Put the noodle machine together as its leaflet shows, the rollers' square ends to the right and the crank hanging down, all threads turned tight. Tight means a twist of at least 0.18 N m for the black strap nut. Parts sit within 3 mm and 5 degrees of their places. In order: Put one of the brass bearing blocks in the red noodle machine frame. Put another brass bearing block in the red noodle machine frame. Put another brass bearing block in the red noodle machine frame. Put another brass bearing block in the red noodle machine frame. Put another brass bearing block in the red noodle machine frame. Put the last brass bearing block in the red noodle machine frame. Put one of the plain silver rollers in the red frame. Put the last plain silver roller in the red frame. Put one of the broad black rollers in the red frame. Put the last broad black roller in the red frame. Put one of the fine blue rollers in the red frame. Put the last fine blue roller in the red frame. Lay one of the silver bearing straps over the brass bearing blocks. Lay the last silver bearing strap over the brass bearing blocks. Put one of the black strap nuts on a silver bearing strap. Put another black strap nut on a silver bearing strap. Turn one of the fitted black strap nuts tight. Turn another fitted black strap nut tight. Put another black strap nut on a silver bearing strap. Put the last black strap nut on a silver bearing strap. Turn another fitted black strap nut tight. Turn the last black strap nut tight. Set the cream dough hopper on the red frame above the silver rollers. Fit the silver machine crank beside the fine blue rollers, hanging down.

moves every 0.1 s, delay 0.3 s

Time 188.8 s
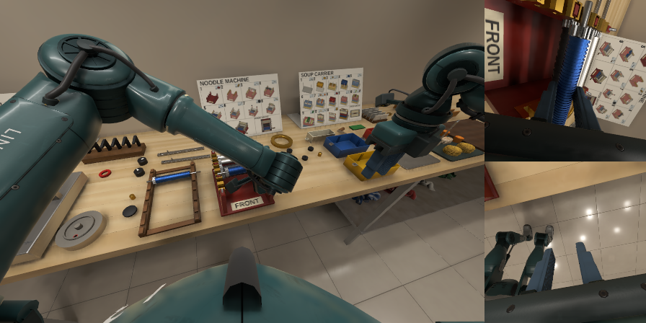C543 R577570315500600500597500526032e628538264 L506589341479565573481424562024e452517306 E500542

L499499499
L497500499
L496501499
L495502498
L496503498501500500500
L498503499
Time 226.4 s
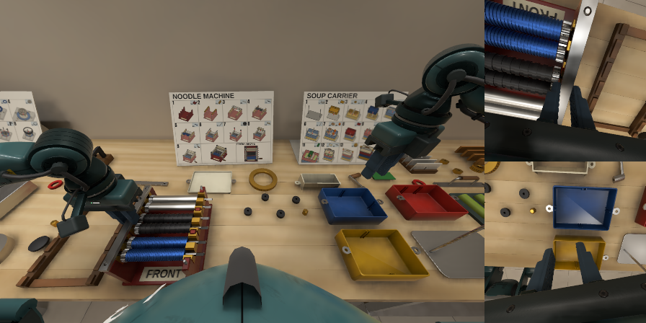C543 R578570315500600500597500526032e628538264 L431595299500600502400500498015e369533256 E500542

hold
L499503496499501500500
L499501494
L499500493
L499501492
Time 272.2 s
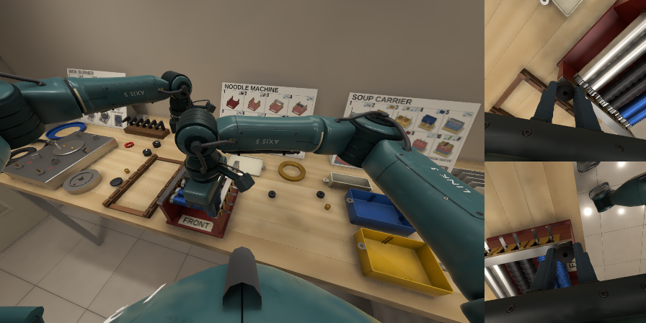C543 R483590305501600501475501403025e557543311 L456589361500600500528500404025e410527302 E500542

hold
L500500501
hold
hold
hold
hold
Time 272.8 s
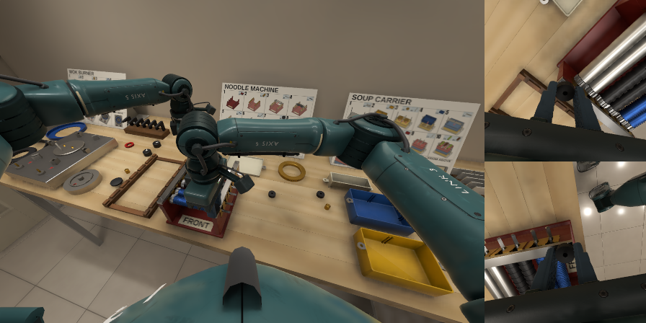C543 R483591305501600500475501403025e557544311 L456590361500600500528500404025e410527302 E500542

hold
R500500501500504500500 L500501501500504500500
R500500501500524500500 L500501501500524499500
R500500500501542500500 L500500501500542499500
R500498500501532500500 L500499501500532500500
R500497500 L500498501500513500500
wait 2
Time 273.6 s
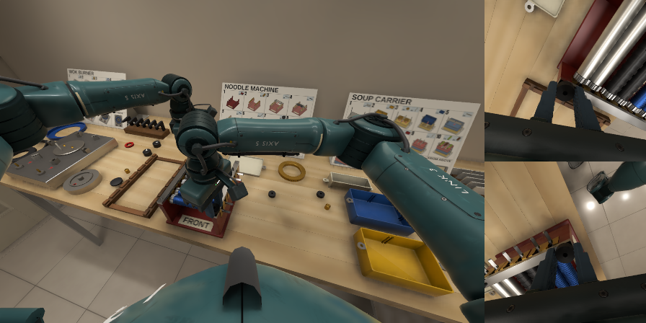C543 R483591305501600500439501420025e557544311 L456590361500600500490500401025e410528302 E500542

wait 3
R500498500
R500500500500504500500 L500499501500503500500
R500500500500524500500 L500499501500522500500
R500500500501545500500 L500499501500544500500
R500500500501555500500 L500499501500554500500
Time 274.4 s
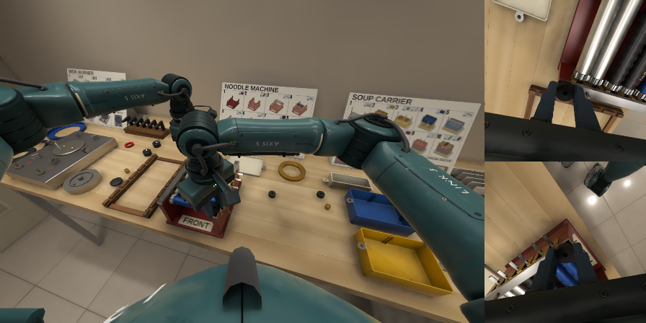C543 R483591304501600500436501423025e557544310 L456590360500600500484500401025e410528302 E500542

R499500500501556499500 L500499501500555500500
R499500501500556499500 L500499501500555500500
R499500501501556500500 L500499501500555500500
R499500501501557500500e500504500 L500499501499556500500
R499500501500556500500 L500499501500555500500e501501501
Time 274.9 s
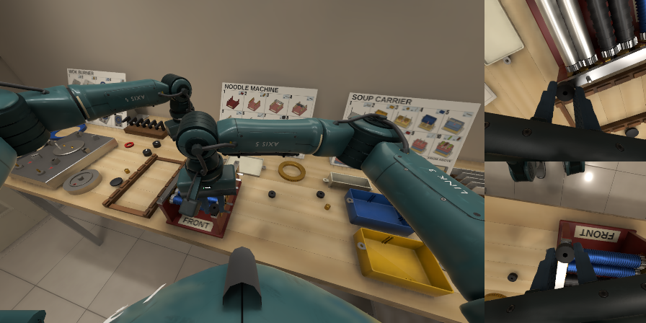C543 R483591305501600500400501510025e557544311 L456590361500600500411500455025e409530302 E500542

R499500501501556500500 L500499501500555500500
R499501501501557500500 L500499501500555500500
R499501501501557500500 L500499501500555499500
R499501501501557500500e500505500 L500499501500556499500
R499501501501556500500 L500499501500555499500e500500500
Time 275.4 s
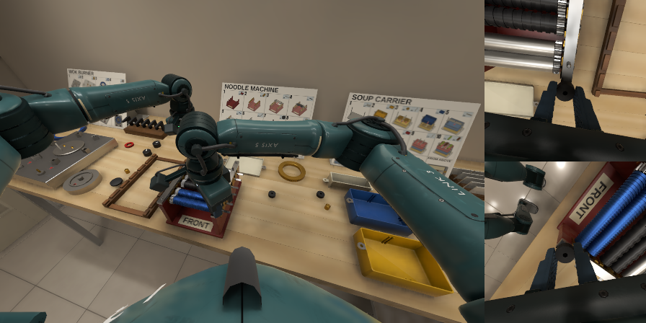C543 R483591305501600501450500587025e556545311 L456590361500600500410500545025e409532303 E500542

R499501501501556500500 L500499501500555499500
R500501501501557500500e500496500 L500500501500555499500
R500501501501557500500e502490501 L500500501500555499500
R500501501501557499500 L500500501500555499500e501501501
R500501501501557499500 L500500501500555500500
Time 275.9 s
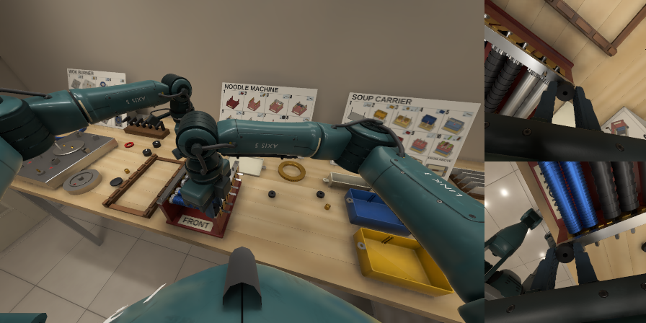C543 R483591305500600500560500580025e557546310 L455590361500600500503500600025e409533303 E500542

R500501501501556499500 L500500501500555500500
R500501501501556499500 L500500501500555500500
R500501501501556499500e500504500 L501500501500555500500
R500501501501557499500 L501500501500555500500
R500501501501557499500 L501500501500555500500
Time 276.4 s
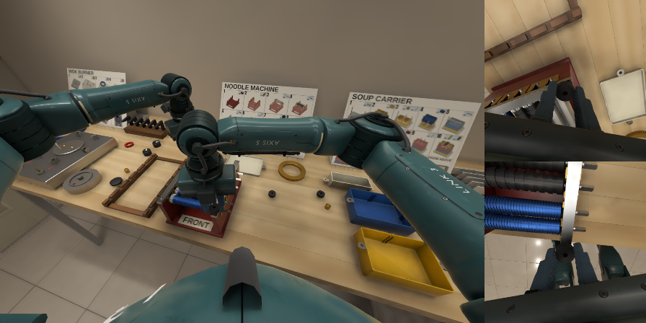C543 R483590305500600500600500496025e557543311 L456590361500600500582500557025e409533303 E500542

R500501501500553500510 L501500501500551500510
R500501500500533500509 L501500501500532500500
R500501500500512499500 L501500500499512500500
hold
R500500500500496500500 L500500499500496500500
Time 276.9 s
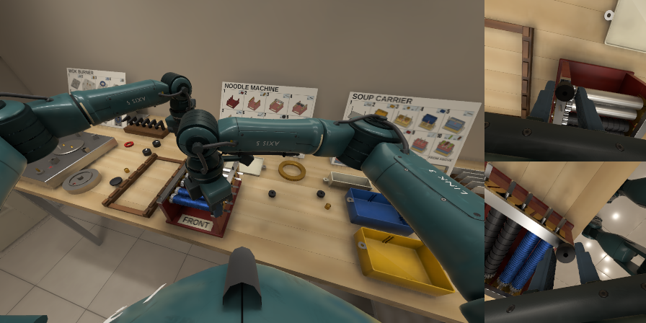C543 R483590305500600500551500414033e557545311 L456589361500600500594500466034e409534303 E500542

R500500500500476500500 L500500500500476500500
R500500500500455500500 L500500500500455500500e500495500
R500500500499445500500 L500500500500445500500
R500500500499443500500 L500500500500443501500
R500500500499443500500 L500501500500443501500
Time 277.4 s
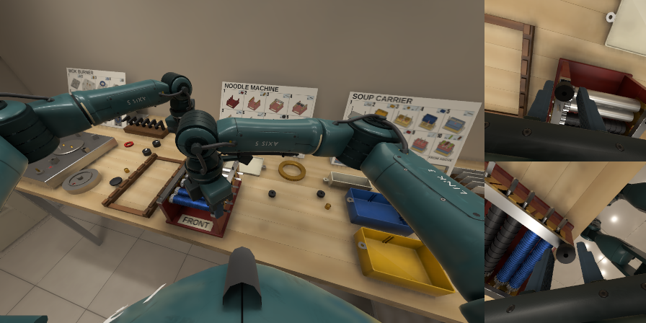C543 R483591305501600501567500426034e557544310 L456589361500600500599500485035e409535303 E500542

R500499500500443500500 L500500500500443500500
R500500500500443501500 L500500499500443500500
R500500500499443501500 L500500500500443500500
R500500500499443500500 L500500500500443500500
R500500500500442500500 L500500500500442500500
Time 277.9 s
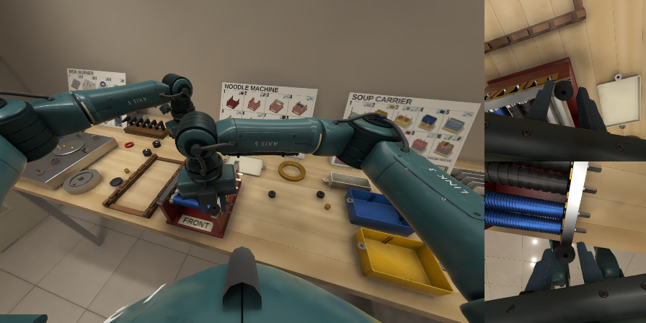C543 R483591305501600501594499534034e557544311 L456590361500600500552500586035e409534303 E500542

R500500500500443500500 L500500500500443501500e500495499
R500500500500443500500 L500500500500444501500
R500500500500443501500 L500500500500443500500
R500500500499443501500 L500500500501443500500
R500500500499443500500 L500499500500443501500
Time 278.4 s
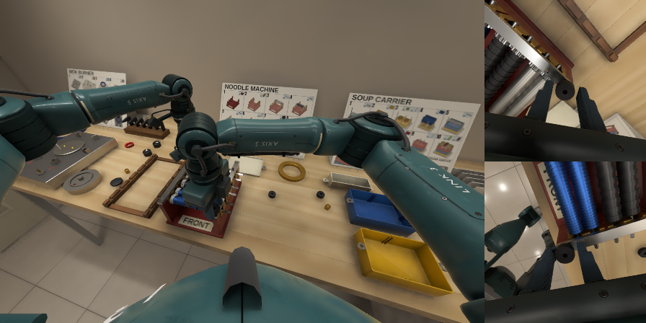C543 R483592305501600501526499597034e557543311 L456590361500600499459500591035e409533303 E500542

R500500500500443500500 L500500500500442500500e502496501
R500500500500443500500 L500500500500442500500
R500499500500442500500 L500500500500443500500
R500499500499443500500 L500500500500444501500
R500500500499443500500 L500500500500443501500
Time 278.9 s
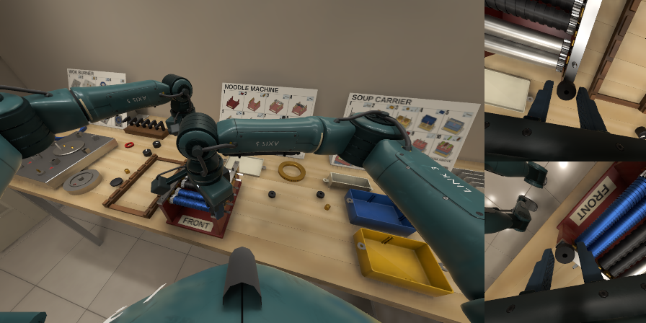C543 R483591305501600501427500569034e557542311 L456590361500600500400500507035e409531303 E500542

R500501500500443500500 L500500500500443500500e501494500
R500500500500443500500 L500500500500443500500
R500500500499443500500 L500500500500442500500
R500500500499443500500 L500500500500443500500
R500500500500443500500 L500500500500443501500
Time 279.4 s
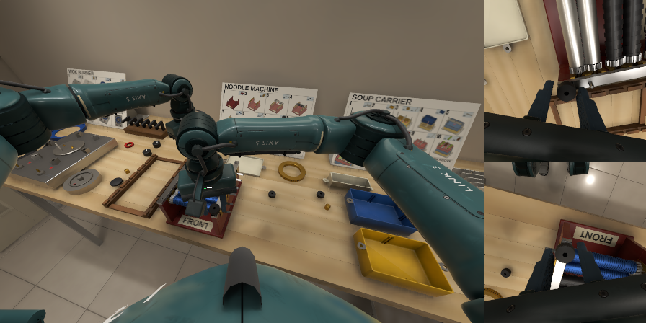C543 R483591305501600501405501468034e557542311 L456590361500600500446500416035e410530302 E500542

R500500500500447500500 L500500500500447501500
R500500500500467500500 L500500500500467500500
R500500500500488500500 L499500500500488500500
hold
hold
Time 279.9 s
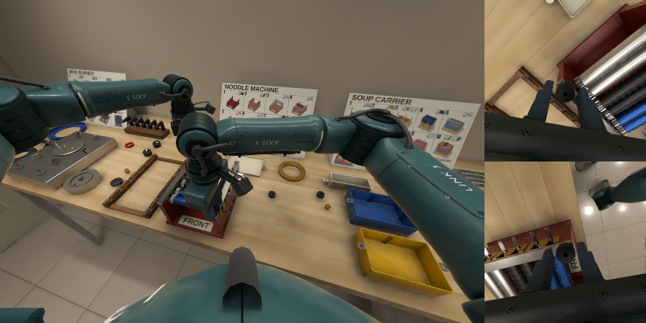C543 R483591305501600501475501403034e557542311 L456590361500600500542500409035e410528303 E500542

R500500500500500500466 L500500500500500500465
hold
hold
L500500500
R500500500500504500500 L500500500500504500500
R500500500500524500500 L500500500500524500500
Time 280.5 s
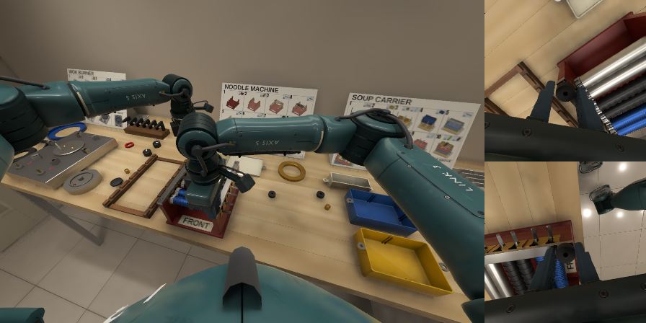C543 R483591305501600501480501402025e557542311 L456590361500600500546500411026e410528303 E500542

R500500500500546500500 L500500500500546500500
R500500500500555500500 L500500500500555499500
R500500500500557500500 L500500501500557499500
R500500500501557500500e500504500 L500500501500557500500e501502501
R500500500501557500500 L500500501500557500500
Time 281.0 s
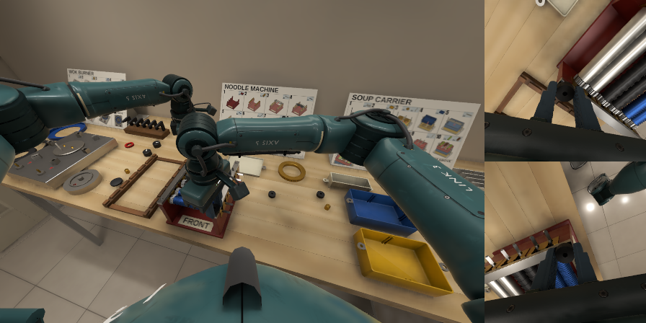C543 R483591305501600500447501415024e557542311 L456590361500600500513500401025e410528302 E500542

R500500500500557500500 L500500501500557500500
R500500500500558499500 L500500502500558500500
R500500500500558499500 L501500502500558500500
R500500500500557499500 L501500502500558500500
R500500500500557500500 L501500502500557499500
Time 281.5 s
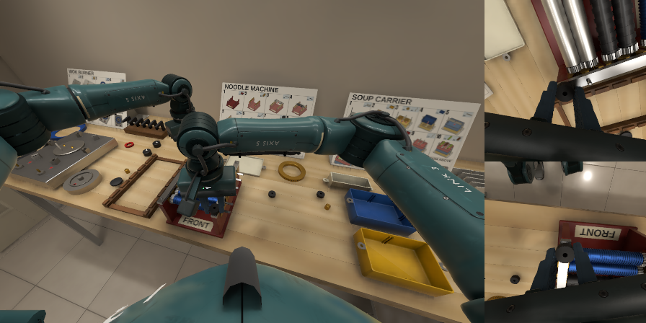C543 R483591305500600500400500505024e557543311 L456590360500600500419500441025e409530302 E500542

R500500500500557500500 L501500502500557499500e500501500
R500500500500558499500 L502500502500557499500
R500500500500558499500 L502500502500558499500
R500500500501557500500 L502500502500557499500
R500500500501557500500e500504500 L502500502500558499500
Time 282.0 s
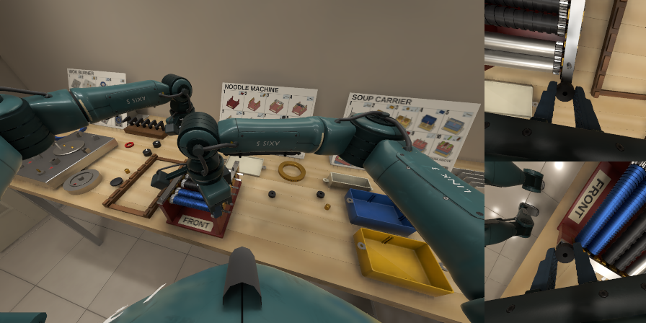C543 R483591305500600500467500594024e557543311 L456590360499600499415500553025e409532303 E500542

R500500500500557500500 L503500501500558498500e500500500
R500500500500557499500 L503500501499557498500
R500500501501557499500 L503500501499557499500
R500500501501557499500 L503500501500557499500
R500500501501557499500 L503500500500557499500
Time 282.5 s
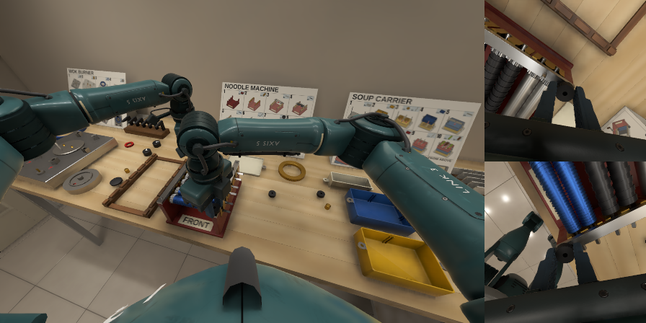C543 R483591305500600500559500581024e557544311 L455590361499600500495500600025e409532303 E500542

R500501501501557499500 L503500500499557499500
R500501501501557499500e498504500 L502501500499557499500
R500501501501558499500 L502501500500558499500
R500501501500558499500 L502501500500558500500e500500500
R500501501500554500510e499504499 L502501500499554500510
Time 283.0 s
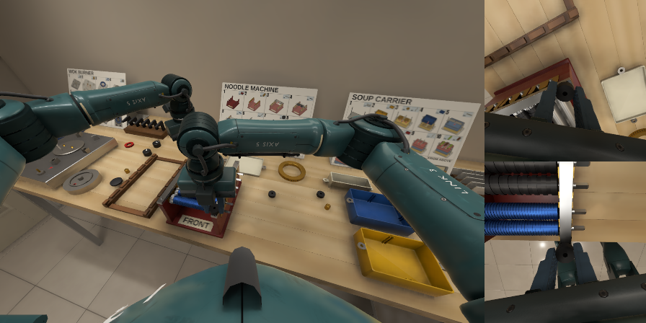C543 R483591305500600500599500487024e557544311 L455590361500600500585500552025e409534303 E500542

R500501501500533500500 L502501500499534499509
R500501500500512499500
R500500500
R500499500500496500500 L499499500501496500500
R501499500500476500500 L500499500500476501500
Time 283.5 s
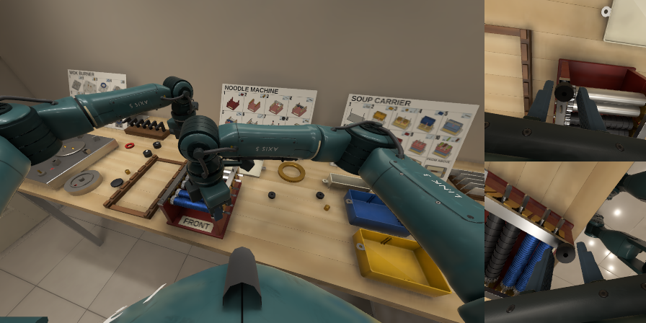C543 R483593305500600500549500413034e557548310 L456592361500600500593500462034e409536303 E500542

R500500500500454500500 L500500500500455501500
R500500500499444500500 L500500500500444500500
R500500500499443500500 L500500500500443500500
R500500500500443500500 L500500500500443500500
R500500500500443500500 L500500500500443500500
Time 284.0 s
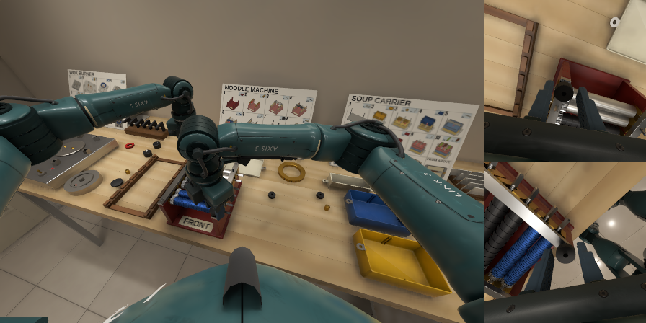C543 R483593305501600501575500434034e557547310 L456592361500600500600500495034e409536303 E500542

R500500500499443500500 L500500500500443500500
R500500500499443500500 L500500500500442500500e500495499
R500500500500443501500 L500500500500443501500
R500500500500443501500 L500499499500444501500
R500500500499442500500 L500499500500443500500
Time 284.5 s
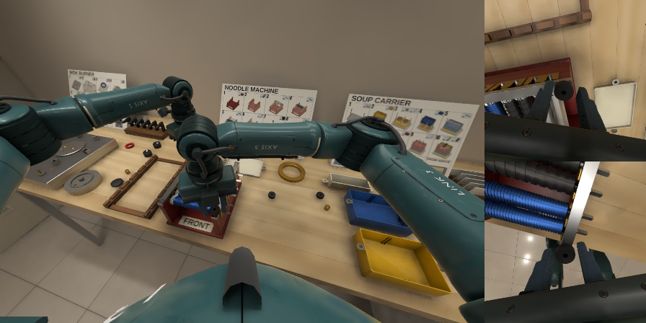C543 R483593305501600500594499533034e557545310 L456592361500600500552500585034e409536303 E500542

R500500500499443500500 L500500500500442500500
R500500500500443500500 L500500500500442500500
R500500500500443500500 L501500500501443500500
R500500500499443500500 L500500500500444501500
R500500500499443500500 L499500500500443500500e501494500
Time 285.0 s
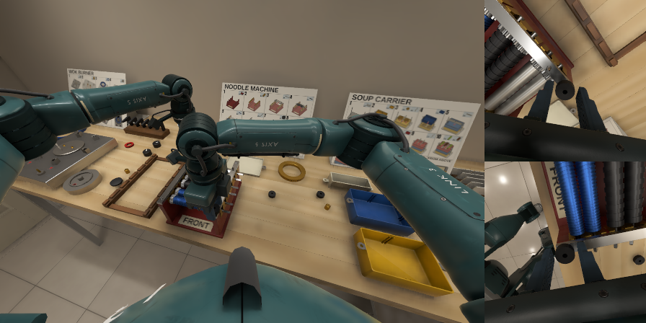C543 R483592305501600500515500599034e557544311 L456590361500600499450501586034e409533303 E500542

R500500500500443501500 L500500500500443500500
R500500500500443501500 L500500500500442500500
R500500500500443500500 L500500500500443501500
R500500500499443500500 L500500500500443501500
R500500500499443500500 L500500500500444500500
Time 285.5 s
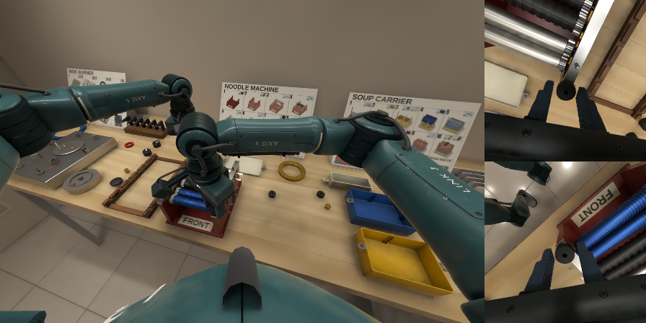C543 R483591305501600500420500560034e557543311 L456590361500600500400500497034e409530302 E500542

R500500500500443500500 L500500500500443500500
R500500500500443500500 L500500500500443500500
R500500500500443500500 L500500500500443500500e501495500
R500500500500443500500 L500500500500443500500
R500500500500446500500 L500500500500446501500
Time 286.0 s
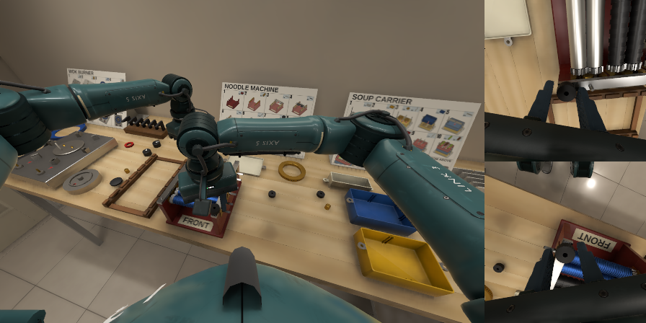C543 R483591305501600500409501459034e557542311 L456590361500600500455500411034e410529302 E500542

R500500500499466500500 L500500500500466500500
L500500500500488500500
R500500500500499500500
hold
R500500500500500500466 L500500500500500500466
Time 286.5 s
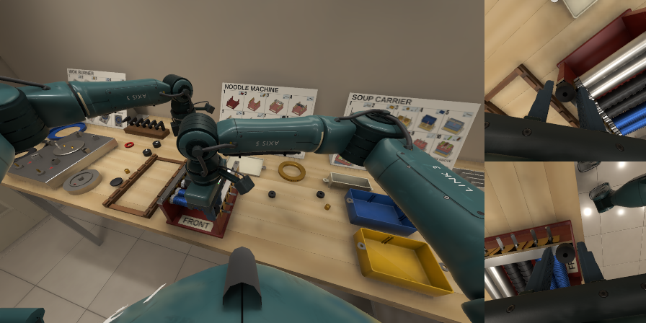C543 R483592305501600500479500402034e557542311 L456590361500600500544500410034e410528302 E500542

hold
hold
hold
R500500500500504500500 L499500500500504500500
R500500500501524500500 L500500500500524500500
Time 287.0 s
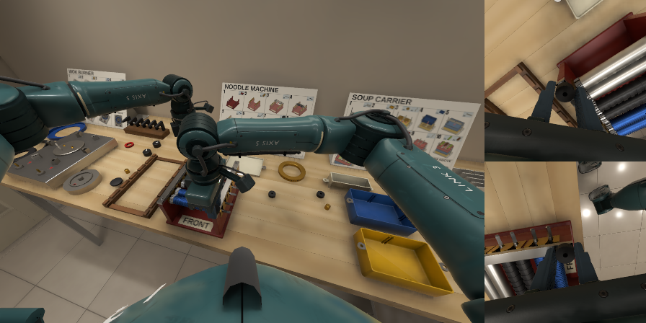C543 R483592305501600500480500402025e557542311 L456590361500600500546500411025e410528303 E500542

R500500500501545500500 L500500500500546500500
R500500500501555500500 L499500500500556500500
R500500500501557500500 L499501501500556500500
R500500500501557499500 L499501501499557500500e501500500
R500500500500558499500 L500501501499558500500
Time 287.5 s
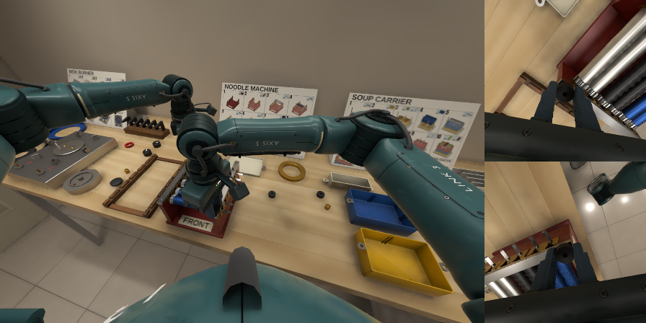C543 R483592305500600500447500415024e557542311 L456590361500600500512500401024e410529302 E500542

R500500500500557500500 L500501502500557500500
R500500500500557500500 L500501502500557500500
R500500500500557499500 L500501502500557500500
R500500500500558499500e499503500 L500501503500558499500
R500500500500557499500 L501501503501557499500
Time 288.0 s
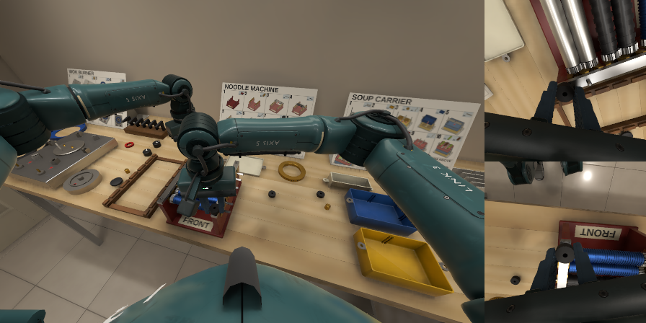C543 R483591305500600500401500515024e557542311 L456590360500600500413500450024e410530303 E500542

R500500500500557499500 L501501503501557499500
R500500500500557499500 L502501503501557499500
R500500500500557499500 L502501503501557499500
R500500500500557499500 L503501502500558498500
R500500500501557500500e499504500 L503501502500557498500e501499501
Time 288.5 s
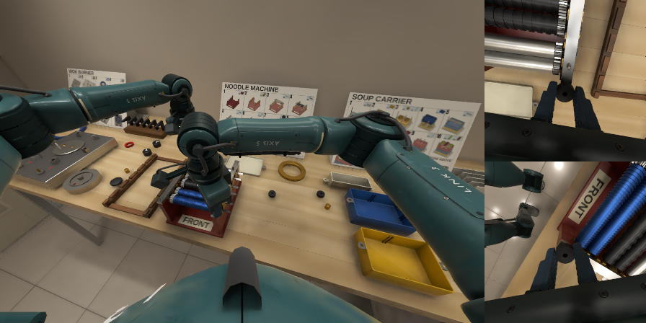C543 R483591305500600500457500590024e557543311 L455590360499600499410500543024e409532303 E500542

R500500500501557500500 L503501502500557499500
R500500500500557500500 L503501501500557499500
R500500500500557500500 L503501501500557499500
R500500500501557499500 L503501501499557499500
R500500501501557499500 L503501500499558499500
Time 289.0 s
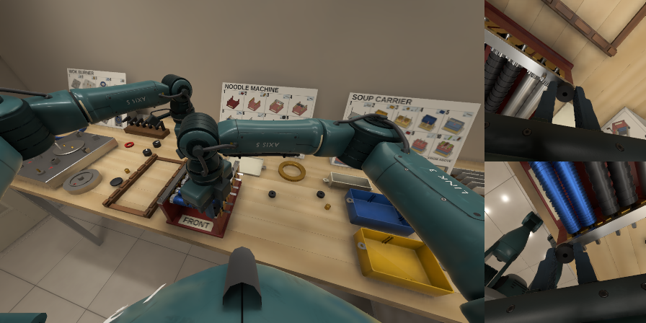C543 R483592305500600500559499581024e557544311 L455590361499600500495500600024e409532303 E500542

R500500501500557499500 L503501500499558499500
R500500501500557499500 L503501500499557499500
R500500501501558499500 L503501499499557499500
R500500501501557499500 L502501499500557499500
R500500500501553499510e500504500 L502501499500554499510
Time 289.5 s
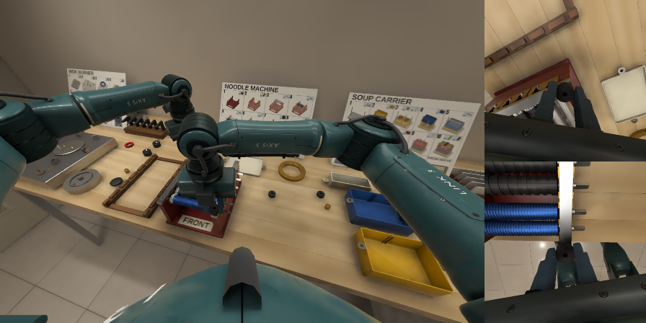C543 R483592305500600500599500487024e557545311 L455590361500600500585500552024e409534303 E500542

R500500501500534499500 L502501499499534500500e501499500
hold
R500501500 L500499500500502499500
R500501499500496500500 L500500500500496499500
R500500500500476500500 L500500500500476500500
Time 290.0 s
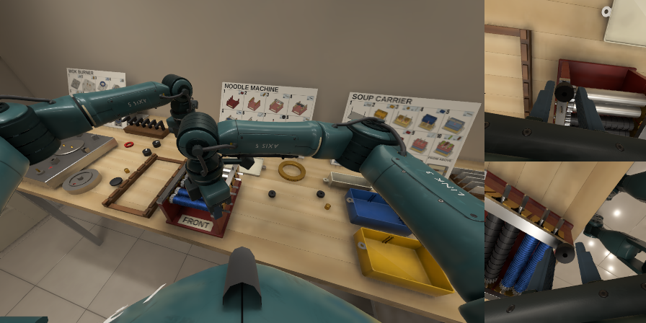C543 R483592305501600500547500412034e557546310 L456591361500600500592500462034e409535303 E500542

R500500500500455500500 L500500500500455501500
R500500500500445500500 L500500500500445501500
R500500500500443501500 L500500500500443500500
R500500500499442501500 L500500500500442500500
R501500500500443500500 L500500500500443500500e500496500
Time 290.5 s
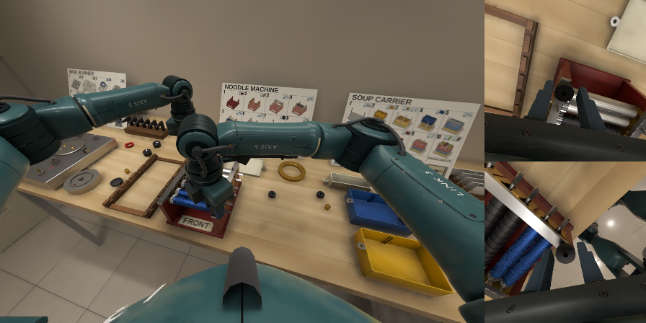C543 R483592305501600500574499433034e556546310 L456591361500600500600500495034e409535303 E500542

R500500500500443500500 L500500500501442500500
R500500500500443500500 L500500500501443500500
R500500500499442500500 L500500500500443500500
R500500500499442500500 L500500501499442500500
R500500500500443500500 L500500500500443500500e502495501
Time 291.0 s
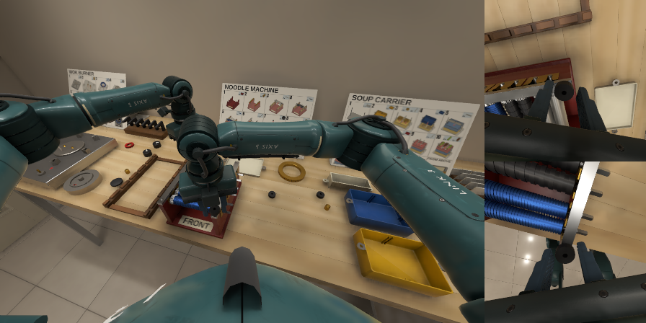C543 R483592305501600501594499533034e557545310 L456591361500600500552500585034e409534303 E500542

R500500500500443500500 L500500500500443501500
R500500500499443500500 L500499500500443501500
R500500500499443500500 L500499500500443500500
R500500500499443501500 L500500500500443500500
R500500500500443501500 L500501500500443500500
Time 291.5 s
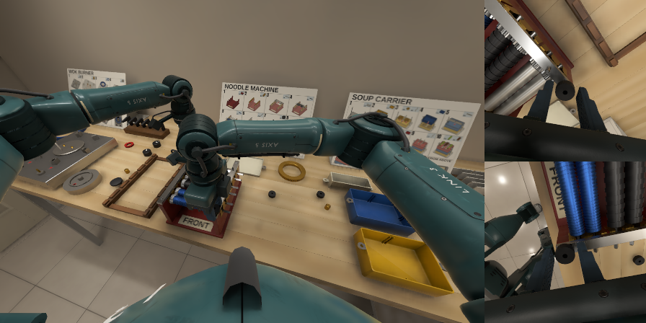C543 R483592305501600501515499599034e557543311 L456591361500600500449500586034e409532303 E500542

R500500500500443500500 L500500500500443500500
R500500500500443500500 L500500499500443501500
R500499500499442500500 L500500500500442501500e501493499
R500500500499442500500 L500500500500442500500
R500500500500443500500 L500500500500443500500
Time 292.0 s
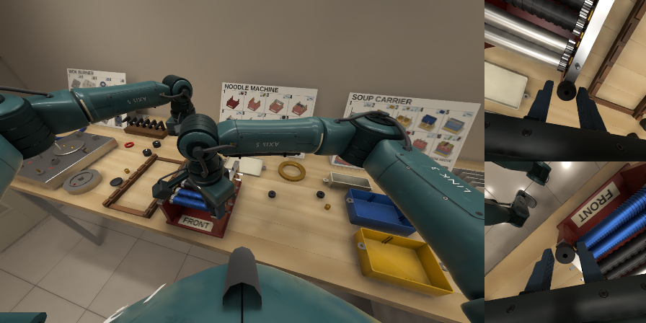C543 R483592304501600501421500561034e557543311 L456591361501600500400501498034e409532303 E500542

R500500500500444500500 L500501500500443500500
R500500501499443500500 L500500500500443501500
R500500500499442500500 L500499500500443501500
R500500500500443500500 L500500500500443500500
R500500500500447500500 L500500500500447500500
